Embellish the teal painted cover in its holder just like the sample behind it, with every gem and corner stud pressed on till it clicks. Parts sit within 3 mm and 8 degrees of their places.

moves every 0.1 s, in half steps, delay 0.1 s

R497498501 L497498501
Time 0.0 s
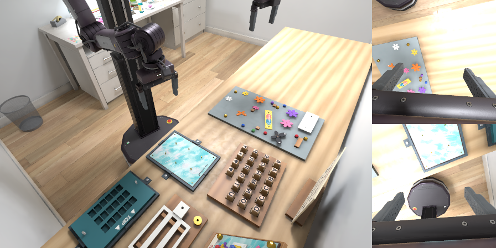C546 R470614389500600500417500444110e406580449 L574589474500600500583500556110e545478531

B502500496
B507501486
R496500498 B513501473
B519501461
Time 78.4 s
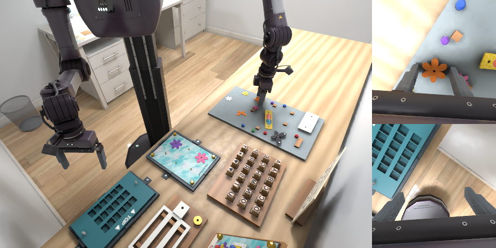C546 R411637338494598483400494501110e383604430 L576657435500600500484500401046e564526477

hold
L498498504498500499494
hold
hold
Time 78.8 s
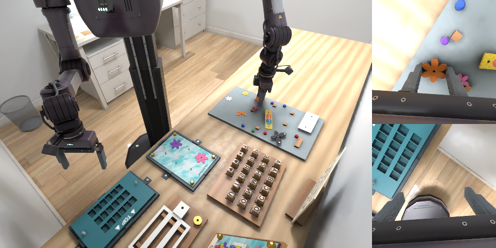C546 R411637338494598483400494501110e383604430 L576657435500600499484499401043e564526478

hold
L497476501
L491456495
L463450479
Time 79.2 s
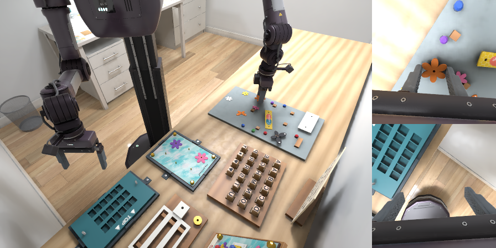C546 R411637338494598483400494501110e383604430 L575652435500600499484499401043e562524481

L435452460e495500509
L412468444e507514486
L398486432e520524456
L393494428e526528435
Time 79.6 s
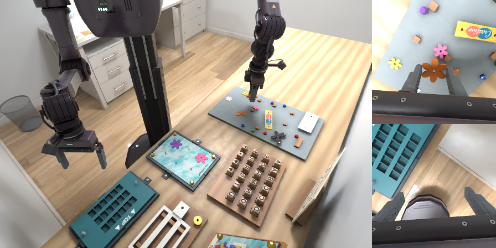C546 R411637339494598483400494501110e383604430 L557645423500600499484499401043e563526478

L391498427e527532415
L390498429
L390498430
L391498431
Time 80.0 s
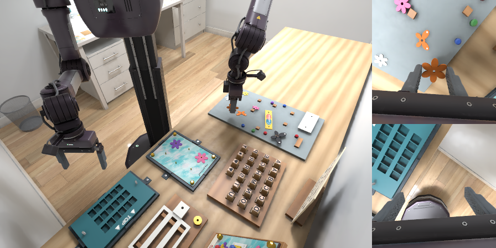C546 R411637338494598483400494501110e383604430 L533645406500600499484499401043e569533456

L391498431
L390498429
L390498429e461528357
L390498430e445520360
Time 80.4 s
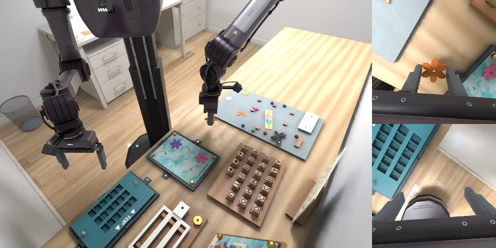C546 R411637338494598483400494501110e383604430 L509645390500600499484500401043e564540425

L391498431
L391498431
L395500433
L404504438499500502500
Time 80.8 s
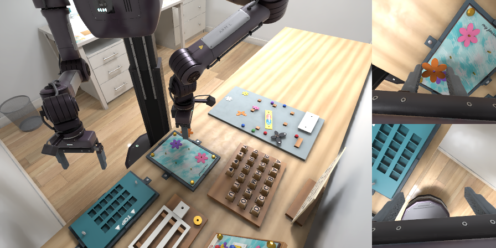C546 R411637338494598483400494501110e383604430 L486646374501600500484500401043e547545400

L416512448
L439524462e434514453
L459534475e448516469
L480534487
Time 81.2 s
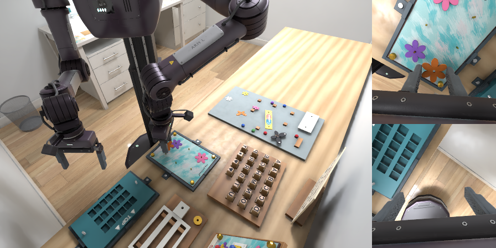C546 R411637338494598483400494501110e383604430 L472651365500600500484500401043e533549389

L494528499
L499514502
hold
hold
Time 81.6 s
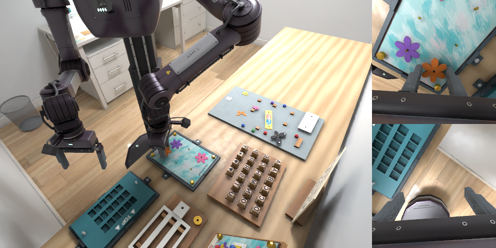C546 R411637338494598483400494501110e383604430 L471655364500600499484499401043e531551389

hold
L502502501
L502504501
L499506502
L499508502
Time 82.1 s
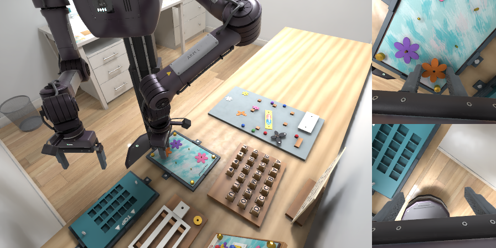C546 R411637338494598483400494501110e383604430 L471656364500600499484499401043e531552389

L499508502
L499508502
L499508502
L501508503
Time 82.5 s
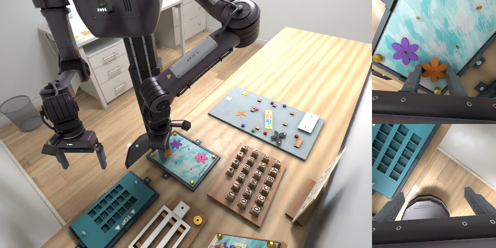C546 R411637338494598483400494501110e383604430 L471658364500600499484499401043e531553389

hold
hold
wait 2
L499500502501498498510
L499500502501498498509
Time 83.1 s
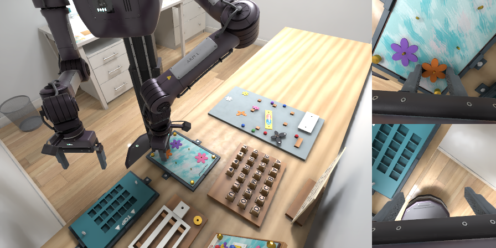C546 R411637338494598483400494501110e383604430 L471659364500600500484500401043e530553389

L499500502500500500500
hold
L501488503
L501470503500498500500
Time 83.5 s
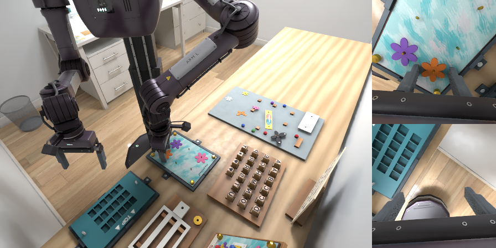C546 R411637338494598483400494501110e383604430 L471658364500600500485500401052e531553389

L515452505500494500500
L544442511500486500500
L575450520500480500510
L602468525500478500500
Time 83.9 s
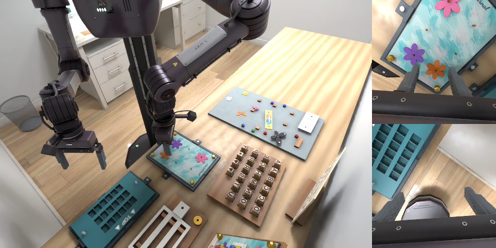C546 R411637338494598483400495501110e383604430 L481647366500600500494500400052e541547395

L618484529500478500500e581472575
L622494529500476500500e575474583
L620498529500476500500e564478586
L619500531500476500500
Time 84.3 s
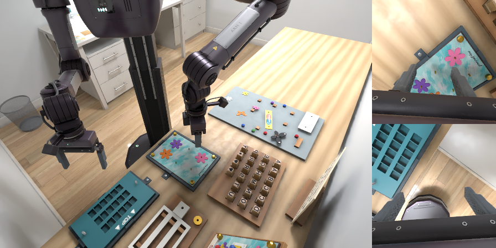C546 R411637338494598483400494501110e383604430 L508645372500600500512500401062e558541414

L618498529500476500500
L620498529500476500500
L620498529501476498500
L620498529501476498500
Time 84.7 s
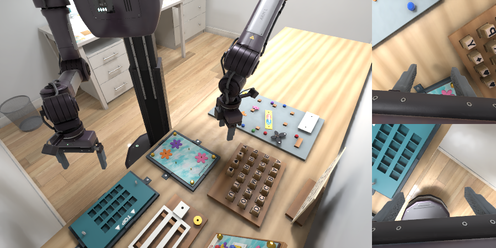C546 R411637338494598483400494501110e383604430 L535645378500600500531500405062e566538434

L618500529500476500500
L620500529498476499500
L621498528498476499500
L621496528500476500500
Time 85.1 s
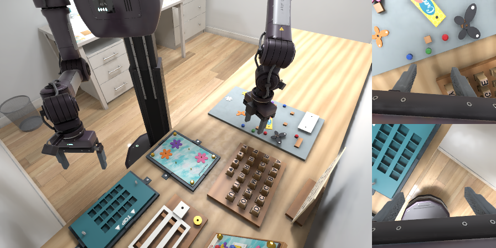C546 R411637338494598483400494501110e383604430 L562645384500600500548500412062e569535446

L620498529501476498500
L620498529501476498500
L617498530500476500500
L613498528498476499500
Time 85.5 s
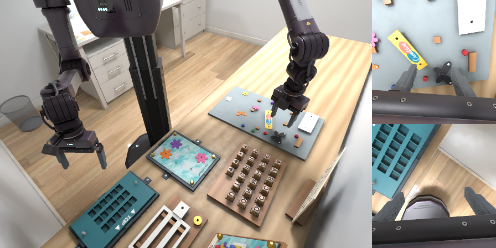C546 R411637338494598483400494501110e383604430 L589646391499600500563501423062e569534449

L608500526499478497500
L596502524501482498500
L578508519500484500500
L560516515498486499500
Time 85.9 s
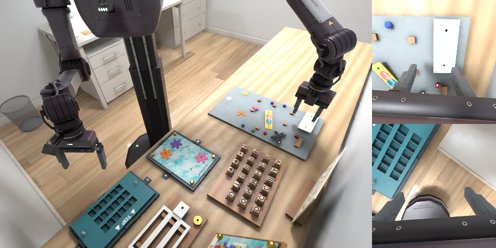C546 R411637338494598483400494501110e383604430 L611647395499600500574501433062e568537443

L537522512499490497500
L512524506501494498500e494514468
L499516502
L497504501
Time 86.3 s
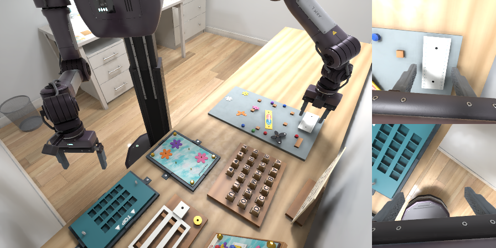C546 R411637338494598483400494501110e383604430 L616652396500600500578500437062e567540437

L497500505
hold
hold
L497504501
L499510502
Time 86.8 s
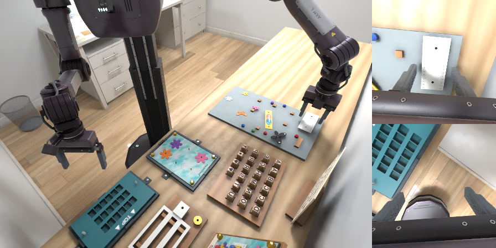C546 R411637338494598483400494501110e383604430 L616652397500600500578500437062e567540437

L498512504
L496510503
L496508503
L499508502
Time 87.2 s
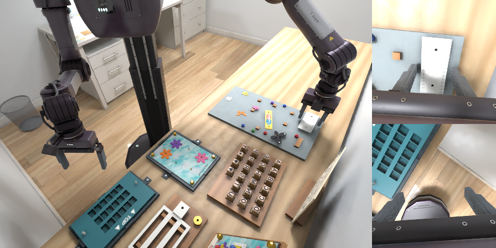C546 R411637338494598483400494501110e383604430 L616655397500600500578500437062e567541436

L499506502
L497502501
hold
L496498503
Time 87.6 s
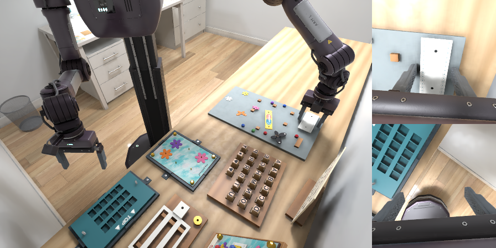C546 R411637338494598483400494501110e383604430 L616657397500600500578500437062e566542435

L496498503500500500483
hold
hold
hold
hold
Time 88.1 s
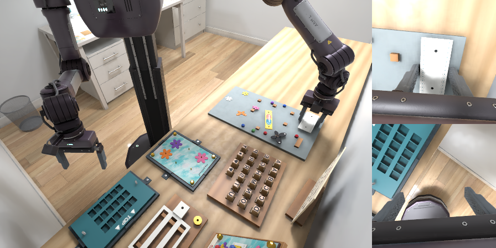C546 R411637338494598483400494501110e383604430 L616657397500600500578500437049e566542435

hold
hold
L498496504498500499495
hold
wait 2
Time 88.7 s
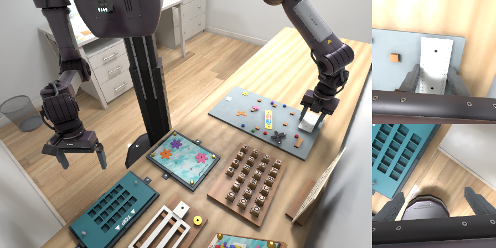C546 R411637338494598483400494501110e383604430 L616657397500600500578500437049e566542435

L496478500
L489458499
L462448494
L431452485
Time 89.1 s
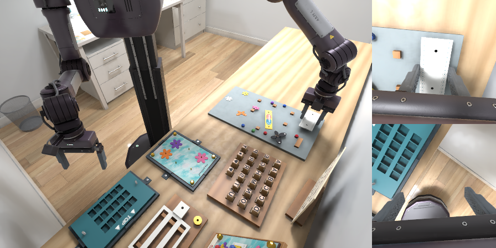C546 R411637338494598483400494501110e383604430 L614652396500600500578499437049e568538441

L403466475
L385482471
L379492468
L378496467
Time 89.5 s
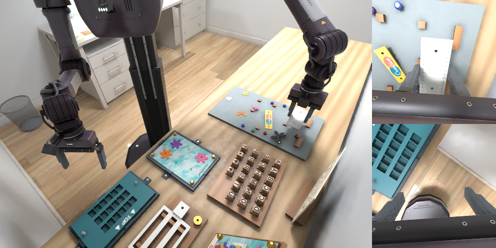C546 R411637339494598483400494501110e383604430 L592645390501600499578499437049e569534449

L377498469
L379498470
L379498470
L378498467
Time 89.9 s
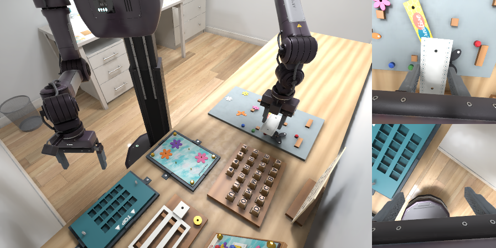C546 R411637338494598483400494501110e383604430 L566645383500600499578499437049e568535444

L379500470e492512440
L379500470e486510430
L379496468
L379498470
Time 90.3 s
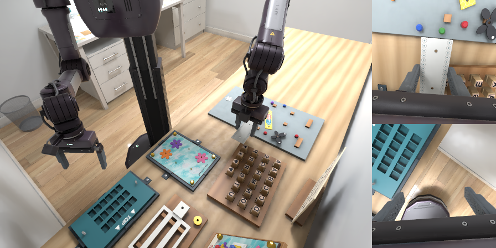C546 R411637338494598483400494501110e383604430 L539645375500600500578499437049e566538431

L379498470
L379498468
L381500469e448520408
L385502471e442518412
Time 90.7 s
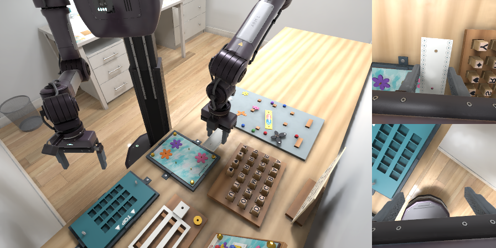C546 R411637338494598483400494501110e383604430 L512645368500600500578500437049e557543412

L396506474e439516422
L410512479
L434524484
L458534490
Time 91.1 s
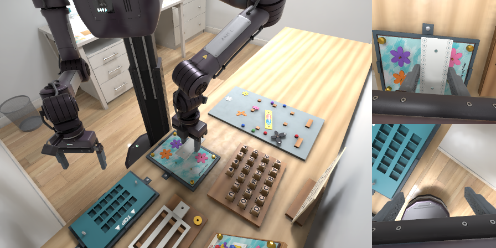C546 R411637338494598483400494501110e383604430 L491648362500600500578499437049e545547398

L481532497
L495524502
L501514503
hold
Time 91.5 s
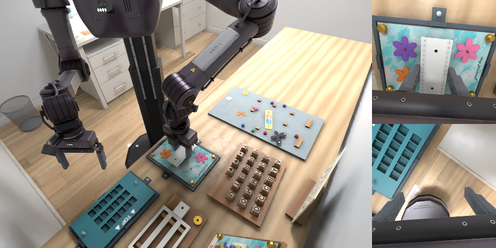C546 R411637338494598483400494501110e383604430 L487655361500600500578500437049e542550396

L497498501
hold
hold
L499502502
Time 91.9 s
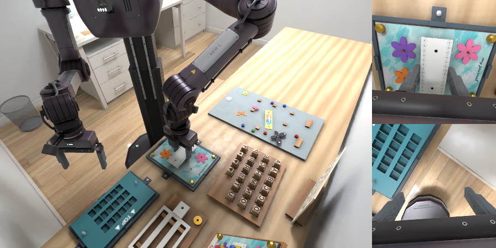C546 R411637338494598483400494501110e383604430 L487655361500600500578500437049e542550396

L499504502
L498506504
L498506504
L499506502
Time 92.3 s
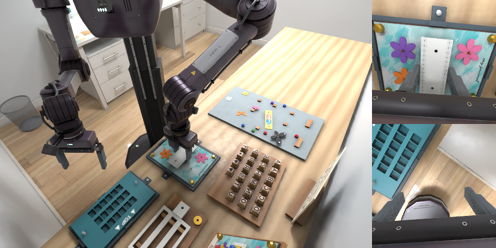C546 R411637338494598483400494501110e383604430 L487656361500600500578500437049e541551396

L497506501
L497506501
L499506502
hold
